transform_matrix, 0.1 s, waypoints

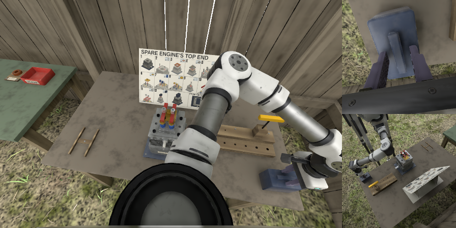R 380 -443 98, 0 0 -100, 100 -9 0, 34. Base. Head 0 54. Camera 243 0 695, 59 0 -81, 0 -100 0
matrix: 0.095 0.995 0.003 0.380 0.995 -0.095 -0.001 -0.443 -0.001 0.003 -1.000 0.098; gripper: 0.034
base: 0.000 0.000 0.000
head: 0.000 0.944

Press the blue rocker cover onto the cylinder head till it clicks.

matrix: 0.087 0.996 -0.009 0.380 0.996 -0.087 -0.003 -0.442 -0.003 -0.009 -1.000 0.093; gripper: 0.000
base: 0.000 0.001 0.000
head: -0.005 0.944
